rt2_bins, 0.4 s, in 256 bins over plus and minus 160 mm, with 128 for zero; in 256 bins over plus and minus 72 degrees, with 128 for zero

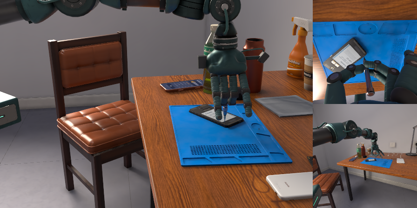R 673 479 69, 8 -2 -100, 64 -77 6, 0, tips 0 -11 128, 35 95 135, 12 6 130, -12 6 130, -35 88 140. Camera 1051 -299 404, -57 73 -37, 79 61 -1

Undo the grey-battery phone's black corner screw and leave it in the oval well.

0 128 127 128 130 128 103 254 128 128 128 128 128 128 128 128 128 128 128 128 128 128 128
